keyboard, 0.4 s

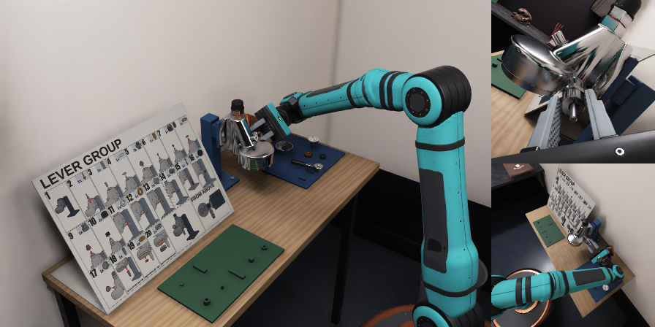R 19 737 1276, -60 0 -80, -55 -72 42, 29. Base. Camera 906, 0 55 84, 100 1 0

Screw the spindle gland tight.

> a1 r1 i25 j33
